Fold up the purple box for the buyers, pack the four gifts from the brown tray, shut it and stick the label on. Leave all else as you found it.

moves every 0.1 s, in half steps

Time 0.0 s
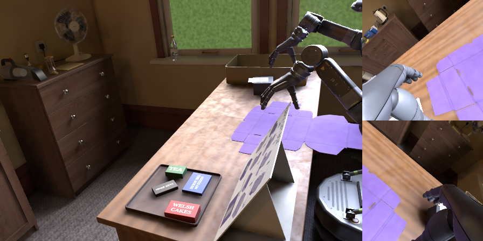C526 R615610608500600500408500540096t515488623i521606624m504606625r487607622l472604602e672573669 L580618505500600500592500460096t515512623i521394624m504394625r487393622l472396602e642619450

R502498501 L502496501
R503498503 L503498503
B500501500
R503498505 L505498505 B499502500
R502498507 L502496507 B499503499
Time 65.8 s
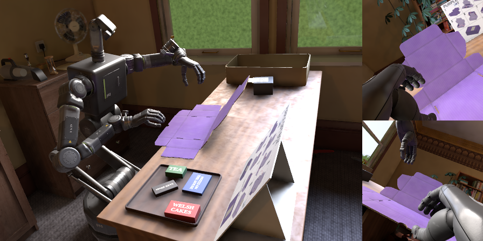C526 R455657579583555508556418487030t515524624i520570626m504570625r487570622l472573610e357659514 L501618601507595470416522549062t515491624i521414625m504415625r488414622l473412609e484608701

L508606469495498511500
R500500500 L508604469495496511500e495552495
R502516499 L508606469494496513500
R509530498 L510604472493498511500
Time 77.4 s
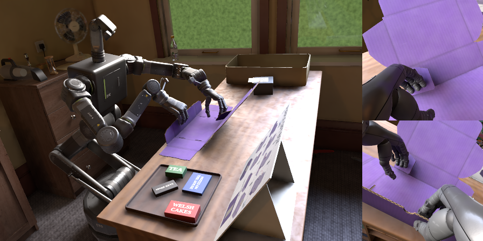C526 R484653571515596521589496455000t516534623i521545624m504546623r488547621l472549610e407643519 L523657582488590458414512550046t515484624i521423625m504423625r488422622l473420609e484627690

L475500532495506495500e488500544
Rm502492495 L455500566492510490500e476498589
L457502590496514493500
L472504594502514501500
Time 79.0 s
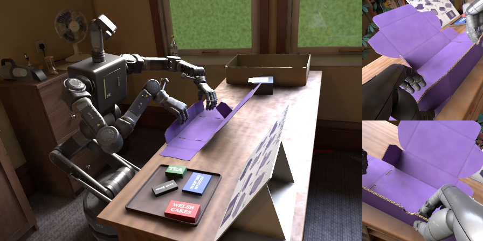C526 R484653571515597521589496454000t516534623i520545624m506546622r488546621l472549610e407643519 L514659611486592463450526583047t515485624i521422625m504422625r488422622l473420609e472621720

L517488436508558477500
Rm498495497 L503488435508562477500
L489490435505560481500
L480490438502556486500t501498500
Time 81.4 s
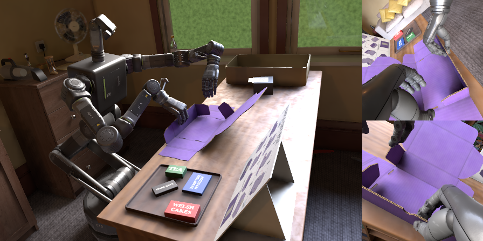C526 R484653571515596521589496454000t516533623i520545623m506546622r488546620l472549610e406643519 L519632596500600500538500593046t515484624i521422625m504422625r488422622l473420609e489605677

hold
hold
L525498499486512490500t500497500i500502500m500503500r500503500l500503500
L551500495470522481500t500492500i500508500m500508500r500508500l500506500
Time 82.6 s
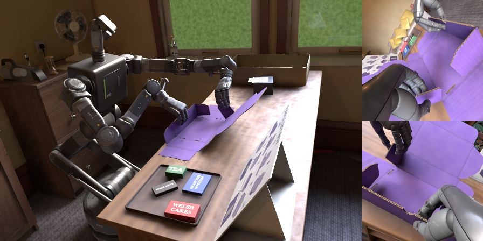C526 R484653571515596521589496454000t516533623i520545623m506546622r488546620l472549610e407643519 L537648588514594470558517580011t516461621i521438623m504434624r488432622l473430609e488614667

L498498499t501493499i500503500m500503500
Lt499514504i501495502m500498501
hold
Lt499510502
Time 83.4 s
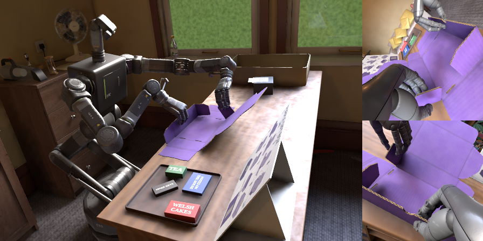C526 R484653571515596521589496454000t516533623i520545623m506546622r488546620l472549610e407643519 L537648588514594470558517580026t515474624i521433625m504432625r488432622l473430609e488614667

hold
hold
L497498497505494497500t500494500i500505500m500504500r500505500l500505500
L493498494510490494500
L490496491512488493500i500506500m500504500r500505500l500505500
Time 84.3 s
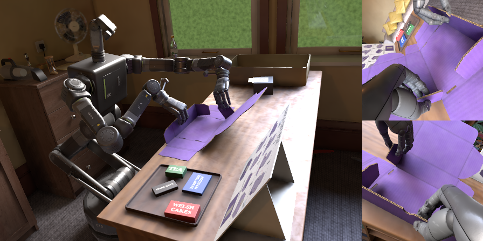C526 R484653571515596521589496454000t516533623i520545623m506546622r488546620l472549610e407643519 L536648586523596483549504587009t515465624i521443626m504440625r488441622l472439609e488613670

L490498491511488491500i500506500m500504500r500505500l500505500
L484504491511484484500t500495500m500504500r500505500l500505500
L474510495507478475500t500500499m500505500r500505500l500505500
L468514495504474472500t500500499m500505500r500501499
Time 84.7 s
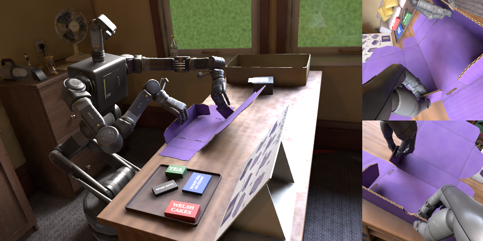C526 R484653571515596521589496454000t516533623i520545624m506546622r488546620l472549610e407643519 L534649585535593492538493592002t514463625i522448626m504445625r487446622l472445609e488612674

L468514497502474471500m500505500r500500499
L471514494499472473500t502490498i499506498m500500499r500502499l500505500
L472514495497470474500t503476492i498513495m500503498r500503499
L473516493492468475500t505464483i498519491m501506496r501504498
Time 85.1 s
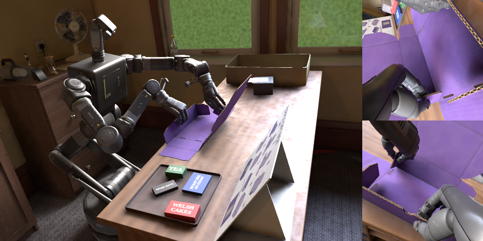C526 R484653571515596521589496454000t516533623i520545623m506546622r488546620l472549610e407643519 L529651585551586500520488597000t514464624i521450626m504447625r487446622l472449609e488612681

L475516493490468476500t506463480i498521489m501508495r501506498l501501500
R504500495499506498500 L479514494487468478500t507463480i498522489m501509495
R508498492497508495500 L478512496486466482500t507464481r501505498
R508498488497496495500 L481506503489468489500r501506497
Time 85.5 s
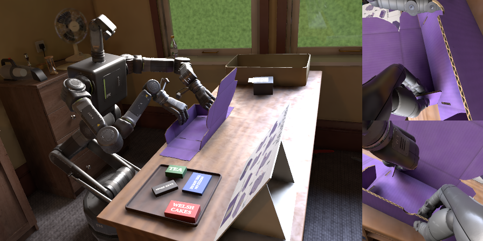C526 R485653570517596521588495452000t516533623i520545623m506546622r488546621l472549610e407643520 L525653583565576507497494600000t514461624i521450626m505447624r487446622l473451609e487617681

R502498486499484498500 L481502507495472496500
R499498487 L488498507
Le502494494
Rt505531486m499492495
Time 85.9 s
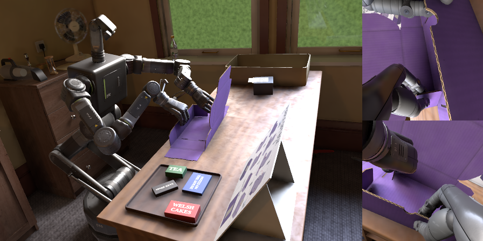C526 R486653568517596521591493458000t516533623i520545623m506546623r488547621l472549610e404643517 L523654585566574514482498598000t514461624i522450626m505448624r488446621l473451609e487619680

L498498501500498500500i497523488m500508496r501504498
hold
hold
R499500502500500500500 L496498501501500502500
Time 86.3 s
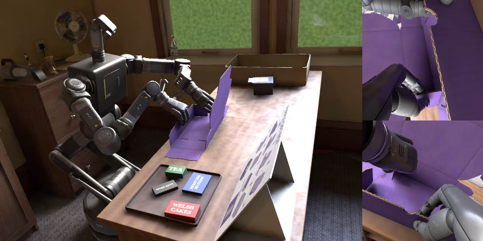C526 R486653568517596521591493459000t516533623i520545623m507546623r488547621l472549610e404643517 L523654585566573514481498598000t514460624i521449626m505447624r488446621l473451609e487618680

R499502502e494490498 L498500501e497498497
Re487484501 L498500499e492490498
Re482478503 Le488484497
Re479478507 Le486480496
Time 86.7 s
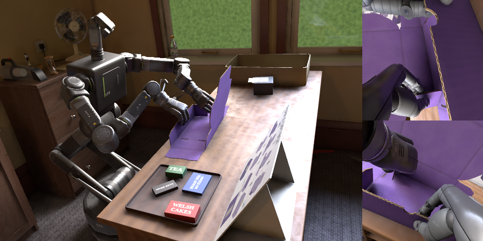C526 R486653568517596521591493459000t516533623i520545623m507546623r488547621l472549610e402640517 L523654585566574515481497598000t514460624i521449626m505447624r488446621l473451609e486616680

R498500499e482480505 L496498501e488482499
R498498499e488486505 L496498501e490488497
hold
hold
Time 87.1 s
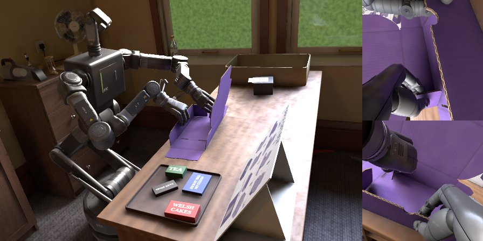C526 R485653568516596521591493459000t516533623i520545623m507546623r488547621l472549610e400636518 L522654585566574514481497598000t514460624i521449626m505447624r488446621l473451609e484613680

Rr501496498
hold
hold
R501496502499496498500m498491494 L497498503498494499500
R499494504497494497500 L492500506494492498500i497524488r500503499
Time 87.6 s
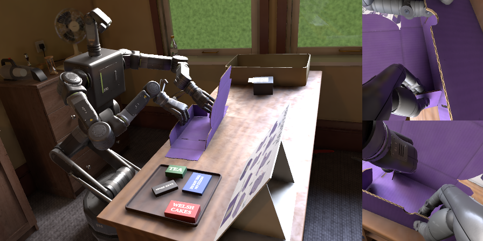C526 R486653568516596521591493459000t516533623i520545623m507546623r488547621l472549610e400637518 L522654585566574515481497598000t514460624i521449626m505447624r488446621l473451609e484614680

R483494516497502497500 L479500509496502499500
R465494530499514498500 L468500512498512499500
R454494539501520498500 L461498512500518500500
R455494537500520500500 L461498512499520502500
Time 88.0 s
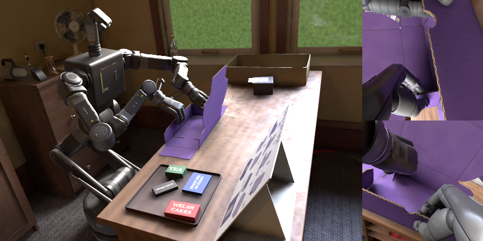C526 R480653572519596519589492454000t516533623i520545623m505546623r488547621l472549610e400639520 L518654587567573510485500599000t514460624i522449626m505447624r488446621l473451609e483615684

R471496523500514500500 L473498507499514502500
hold
R498498501
hold
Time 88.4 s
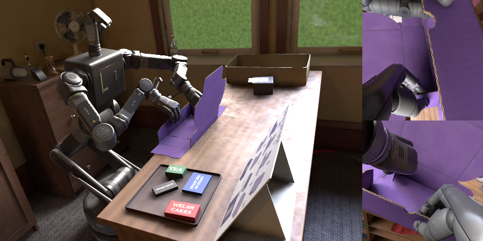C526 R477653575520596518586492449000t516533623i520545623m505546623r488547621l472549610e401640522 L515654588568573506492500600000t514460624i522449626m505447624r488446621l473451609e483615687

hold
B496500500
B485500500
B472500500
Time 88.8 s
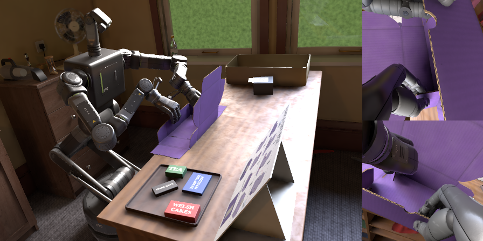C526 R476653576520596519586492449000t516533623i520545624m505546623r488547621l472549610e399640523 L515655588568574506491500600000t514460624i522449626m505447624r488446621l473451609e481615688

B467500500
B475500500
hold
hold
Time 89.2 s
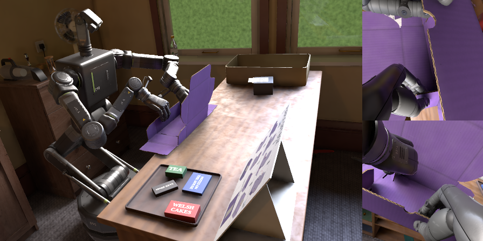C526 R464651581521596518586491449000t516533623i520545623m505546622r488546621l472549610e390640527 L502653594568573506492500600000t514460624i522449626m505447624r488446621l473451609e472615692

hold
hold
Lt507465481i496525487m500507497
hold
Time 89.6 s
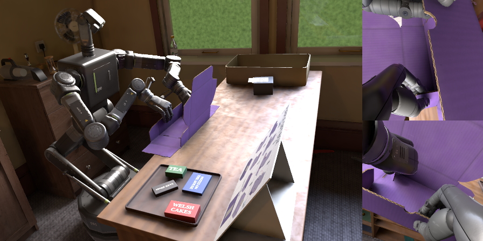C526 R466653580520596518586492449000t516533623i520545624m505546622r488546621l472549610e391640527 L505654592567574506491500600000t514460624i522449626m505447624r488446621l473451609e473615692

L496498501
hold
hold
hold
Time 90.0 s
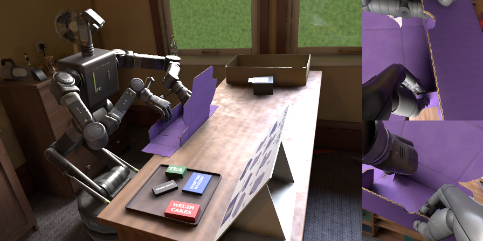C526 R466652580520596518586492449000t516533623i520545624m505546622r488546621l472549610e390640527 L504654592568574506492500600000t514460624i522449626m505447625r488446621l473451609e472615692

R495502503499498498500 L493508504492500485500
R493506502499496498500 L485516508485500473500
R495506503 L485520508487500478500
L493516504494500490500
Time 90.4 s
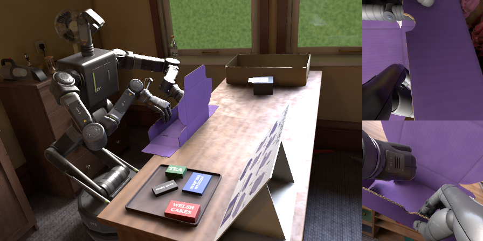C526 R465653581521596518587491451000t516533623i520545624m505546622r488546620l472549610e389641526 L503656593576565501492508599000t514460624i522449626m505447624r488446621l473451609e470621695

L498516499
L500518500
hold
hold
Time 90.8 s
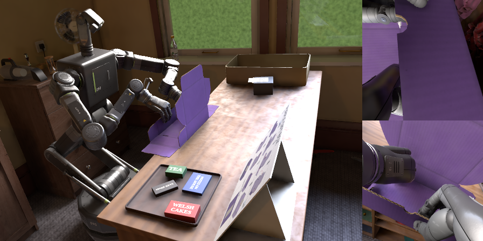C526 R465653581521596518587490451000t516533623i520545624m505546622r488546620l472549610e389641526 L503657593578563500492509599000t514460624i522449626m505448624r488446621l473451609e470622695

Ri498482489r500498499
hold
Rt503523492i499486493m500494496
R500500500t501508498i499495498m500498499r500499500
R498498501t500499500i500501500m500501500r500501500l500501500
Ri501502500r500502500l500502500
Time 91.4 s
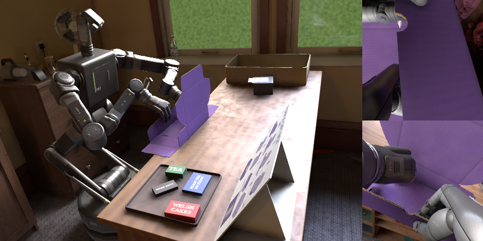C526 R465653581521596518587491451000t516532624i520545624m504546622r488546621l472549610e389641526 L503657593578563500492509599000t514460624i522449626m505448624r488446621l473451609e470622695

R499492498500500500500t500499499i501502500m500502500r500502500l500503500
R494460486t500499499i500503500m501503500r500503500l500503500
R485428471t500496500i500508501m501508501r500508500l500507500
R482430443502496499500t500491500i500514501m500513501r500517501l500516500
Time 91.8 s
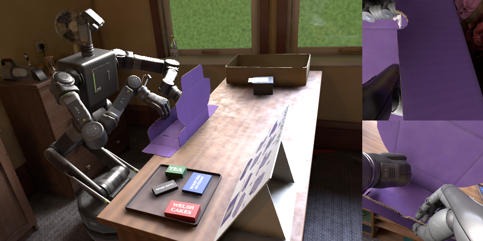C526 R464648580521596518587491451004t516528623i521548623m505549622r488549621l473553610e390638525 L503657593578563500492509599000t514460624i522449626m505448624r488446621l473451609e470622695

R483454419505492497500t500485500i500517501m500516501r500521501l500521500 L501516502
R484478398507490496500t499485501i500519501m499519502r500521501l499520500e413478433
R487488389508490494500t499492501i500518501m500516502l500514500e398476435
R491496388508490494500t499499501m500513502r500509500l500508499
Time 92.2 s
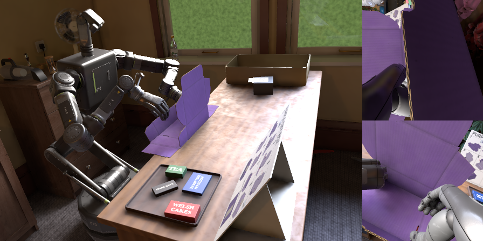C526 R460640560522595524589490456043t515512624i521571625m504571625r488574622l472577610e375633512 L503657593578563500492509599000t514460624i522449626m505448624r488446621l473451609e470622695

R499504390507492496500t500503500
R513516394507492496500t500503500m500503500
R524526397507492496500
R532534397507492496500
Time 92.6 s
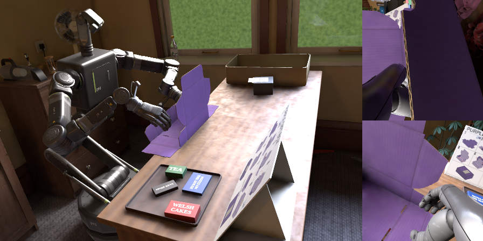C526 R462642538523592530592490462046t515515625i521577625m504577625r488578622l473580609e360630506 L503657593578563500492509599000t514460624i522449626m505448624r488446621l473451609e470622695

R534534399507492498500
R536538400507492498500 Lt508464480i496526486m500506497r500502500
R534532408505492495500
R523522440
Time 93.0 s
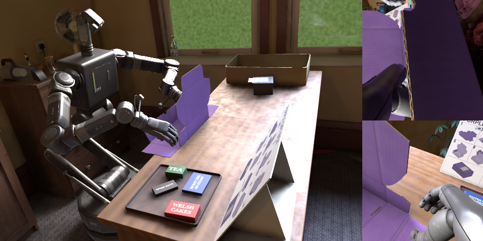C526 R469650518523590536594490467046t515516625i521577625m504577625r488579622l472581609e360630506 L503657593578563500492509599000t514460624i522449626m505448624r487446621l473451609e470622695

R509508475 Lt509464481m500506498r501503499
hold
hold
hold
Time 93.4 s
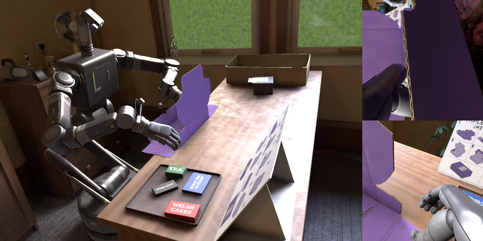C526 R470651515524590537594489467046t515516625i521577625m504577625r488579622l472581609e360630506 L503657593578563500492509599000t514460624i522449626m504448625r488447621l473451609e470622695

hold
R501500504
R503500505
hold
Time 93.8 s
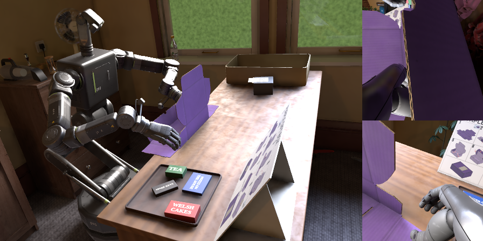C526 R471651515523590536594489467046t515516625i521577625m504577625r488579622l472581609e360630507 L503657593578563500492509599000t514460624i522449626m504448625r488447621l473451609e470622695

hold
hold
R511524513 L501518502
R523548529500498500500 L501520502
R534550551
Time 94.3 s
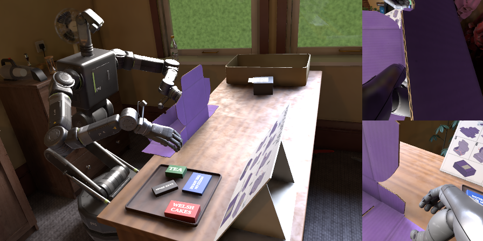C526 R472654517523590537594489467046t515516625i521577625m504577625r488579622l472581609e362633508 L503657593578563500492509599000t514460624i522449626m504448625r488447621l473451609e470622695

R533528561500500500500 Lt506464480i497522489m500508495r500504498
R499510566
R462504562
R447500556
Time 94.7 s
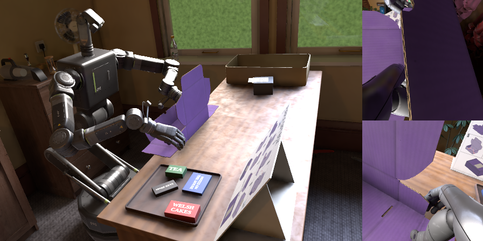C526 R473660530523590537594489467046t515516625i521577625m504577625r488579622l472581609e362637510 L502657593578563500493509599000t513460624i521449626m503448624r487447621l473451609e470622695

R458500555e468502495 L501518502
R473498559
R484500564499500498500i501499500
R498502568498500493500
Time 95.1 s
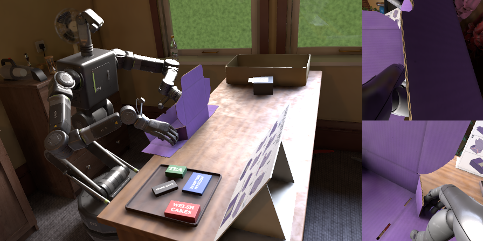C526 R466660542524590536594488467047t515516625i520578625m504578625r488579622l472581609e358638511 L502657593578563500492509599000t513460624i521449626m503448624r487447621l473451609e470622695

R513502568498502491500
R529502568497504489500
R540502565495506486500
R547500554496508484500i503505501
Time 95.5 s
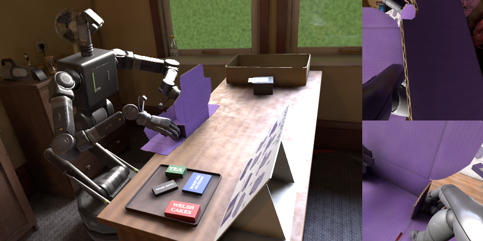C526 R470660553532589532591480463044t515516625i520573625m504578625r488579622l472581609e363645516 L503657593578563501492509599000t513460624i521448626m503448624r488448621l473451609e470622695

R553500540494508484500i503507501
R549500524492508483500i503507501
R544502512494508486500i501503500
R528504505496504491500i499499500m500502500
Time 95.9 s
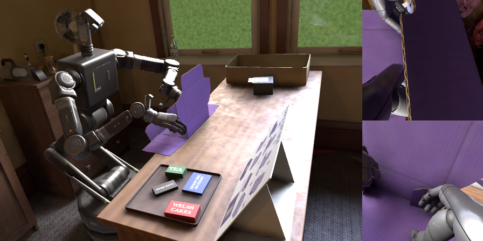C526 R480659559544586526586469459046t515516624i523580626m504576625r488579622l472581609e369651524 L503657593578563501492509599000t513459623i521447626m503448624r488448621l473451609e470622695

R511502499498500499500m500503500
R472496490503494511500
R440490477509486521500t500498500m500503500
R423490456510484525500m500502500
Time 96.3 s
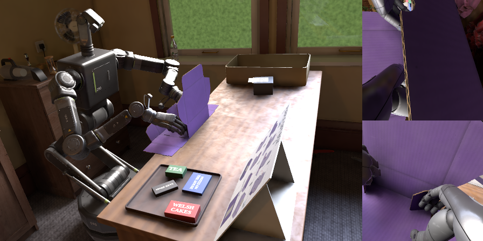C526 R475659557538588530589475461047t515516625i521578626m504578625r488579622l472581609e367648521 L503657593578563501492509599000t513459623i521447626m503448624r488448621l473451609e470622695

R425494440510484525500m501500500
R432498431503486518500m500499500e433440442
R436494424498484508500
R438494423494484500500
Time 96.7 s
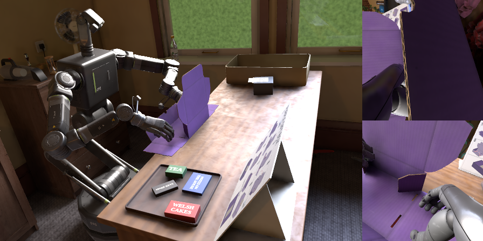C526 R460658545524591535595487471047t515515624i521578626m504578625r488579622l472581609e353637509 L503657593578563501492509599000t513459623i521447626m503448624r488448621l473451609e470622695

R443492426492486498500
R463494453495490496500
hold
Lt507466481i497525488
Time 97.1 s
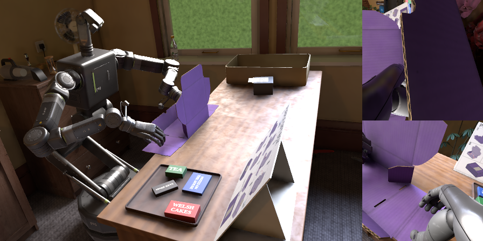C526 R452657534523591534596484478047t515515624i521578626m504578625r488579622l472581609e342629505 L503657593578563501492509599000t513459623i521447626m503448624r488448621l473451609e470622695

hold
hold
hold
R477500523499498498500
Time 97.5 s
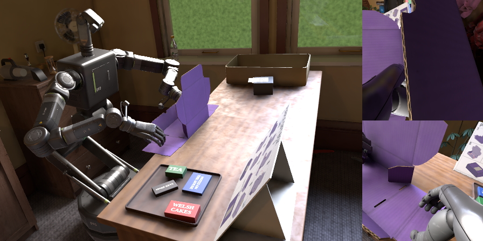C526 R452657535523591534596484478047t515515624i521578626m504578625r488579622l472581609e342629505 L503657593578563501492509599000t513459623i522447626m503448624r488448621l473451609e470622695

R454502546497496495500
R447502558496494493500
R461502560498494491500
R493504564498494491500
